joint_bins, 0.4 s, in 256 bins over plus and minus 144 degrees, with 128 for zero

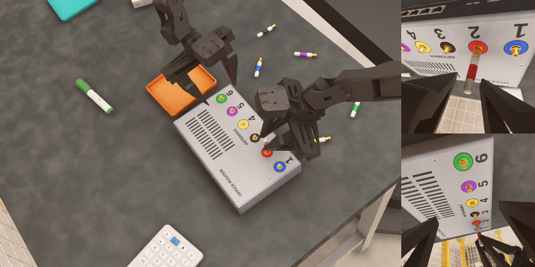R joints 25 37 68 33 67 -80, 520 -143 110, -5 52 -85, -100 -7 2, 66. L joints 52 41 69 -31 33 49, 510 -5 94, 61 -32 -72, 41 91 -5, 25. Camera 708 358 916, -11 -48 -87, -83 53 -18

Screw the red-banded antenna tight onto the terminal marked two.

128 128 128 128 128 128 253 134 141 104 117 157 151 98
